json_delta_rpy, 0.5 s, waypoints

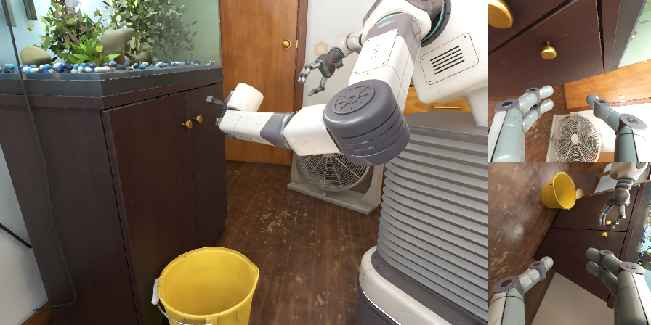R 616 100 745, 6 75 -66, 3 66 75, 50, tips 0 -34 146, 12 33 147, -12 33 147. L 614 457 682, 94 -20 -27, 16 -44 88, 49, tips 0 34 146, 12 -33 147, -12 -33 147. Camera -270 887 852, 82 -47 -34, -50 -87 -1

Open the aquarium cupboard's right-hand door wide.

{"right": {"position": {"x": 16.0, "y": 10.7, "z": -27.6}, "rotation": {"roll": 18.3, "pitch": -0.7, "yaw": -1.3}, "grip": 0.40, "thumb": {"thumb_x": 0.0, "thumb_y": 0.2, "thumb_z": 0.0}, "index": {"index_x": 0.0, "index_y": 0.3, "index_z": 0.1}, "middle": {"middle_x": 0.0, "middle_y": 0.3, "middle_z": 0.1}}, "left": {"position": {"x": 4.3, "y": -0.8, "z": -14.3}, "rotation": {"roll": -17.2, "pitch": -6.8, "yaw": 30.6}, "grip": 0.40, "thumb": {"thumb_x": 0.0, "thumb_y": 0.4, "thumb_z": 0.3}, "index": {"index_x": 0.0, "index_y": -0.4, "index_z": 0.1}, "middle": {"middle_x": 0.0, "middle_y": -0.4, "middle_z": 0.1}}}
